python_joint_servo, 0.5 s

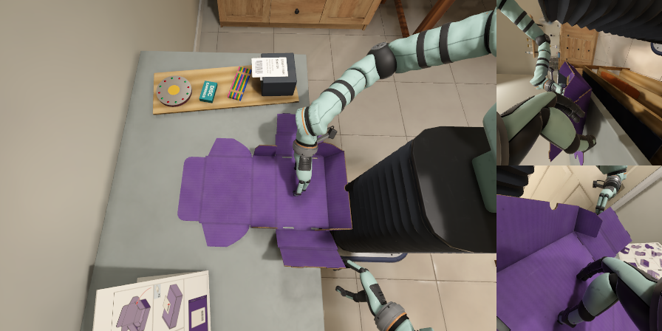R joints 38 27 -42 89 86 -76 -28, 446 -40 815, 11 1 -99, 0 100 1, 62, tips 11 2 105, 16 73 106, 4 80 105. L joints -7 52 -13 125 84 -49 -68, 364 228 868, 62 -8 -78, 1 100 -9, 34, tips 13 -16 104, 18 -63 105, 4 -62 105. Torso joints 285. Base. Camera 592 174 1533, 1 -33 -94, -100 -2 0
right.servo_j([0.663, 0.475, -0.731, 1.554, 1.510, -1.322, -0.487])
right.gripper.move(0.062)
right.move_thumb(0.011, 0.002, 0.105)
right.move_index(0.016, 0.073, 0.106)
right.move_middle(0.004, 0.080, 0.105)
left.servo_j([-0.121, 0.907, -0.223, 2.184, 1.474, -0.863, -1.180])
left.gripper.move(0.034)
left.move_thumb(0.013, -0.016, 0.104)
left.move_index(0.018, -0.063, 0.105)
left.move_middle(0.004, -0.062, 0.105)
torso.move(0.285)
base.move(0.000, 0.000, 0.000)

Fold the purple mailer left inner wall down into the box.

right.servo_j([0.658, 0.463, -0.739, 1.526, 1.492, -1.313, -0.504])
right.gripper.move(0.068)
right.move_thumb(0.013, 0.000, 0.105)
right.move_index(0.017, 0.079, 0.105)
left.servo_j([0.089, 0.886, -0.301, 2.090, 1.890, -0.943, -1.065])
left.move_middle(0.003, -0.063, 0.105)
base.move(0.000, 0.000, 0.001)
